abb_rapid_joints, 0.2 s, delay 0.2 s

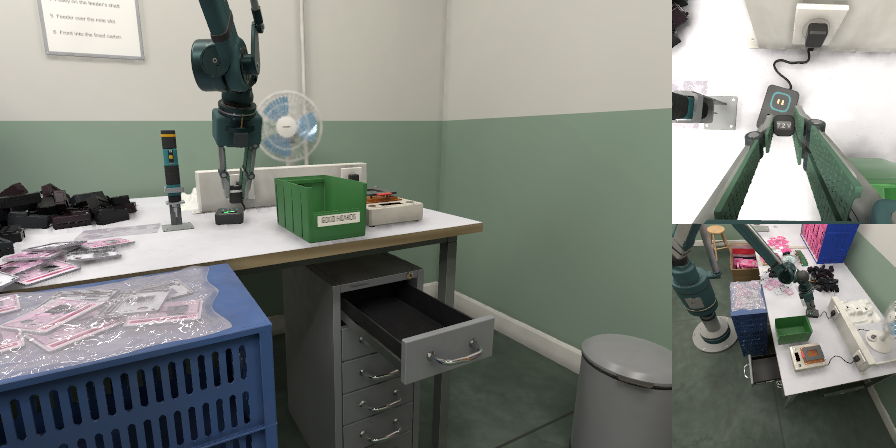R joints -61 42 130 12 69 149, 473 923 332, 0 40 -92, 100 0 0, 32. Torso joints 87. Camera 246 -167 467, 42 88 -22, 90 -44 -2
MoveAbsJ [-61.1,41.9,130.0,11.9,69.3,148.7], vmax, fine, tool0;
g_MoveTo 31.8;
Set_torso [87.1];

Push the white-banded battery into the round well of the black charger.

MoveAbsJ [-62.8,45.2,128.0,11.2,68.8,150.6], vmax, fine, tool0;
g_MoveTo 22.5;
